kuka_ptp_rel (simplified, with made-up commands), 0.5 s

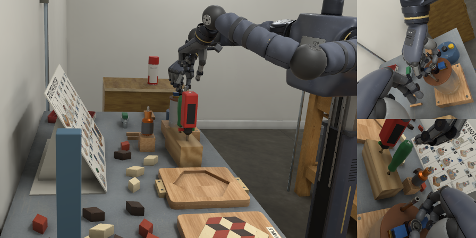R joints 75 59 -76 116 68 -60 26, 518 -184 166, 0 0 -100, 83 55 0, 7, tips 17 31 106, 18 62 108, 6 43 68, -9 40 61, -21 39 55. L joints 84 19 -70 83 94 -72 -19, 542 -49 258, 0 0 -100, -15 99 0, 33, tips 14 -23 124, 24 -70 125, 7 -70 125, -10 -40 66, -21 -39 59. Torso joints 747. Base. Camera 1144 1195 509, -39 -88 -28, -92 39 7

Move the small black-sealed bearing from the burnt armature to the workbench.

R: PTP_REL {A1 4.56, A2 0.08, A3 0.31, A4 -0.02, A5 4.53, A6 -2.65, A7 -1.14}
R: GRIP(0.0)
R: SET_middle({middle_x 0.0, middle_y 0.5, middle_z -1.0})
R: SET_ring({ring_x 0.4, ring_y 0.9, ring_z -1.3})
R: SET_little({little_x -0.5, little_y 1.1, little_z -2.3})
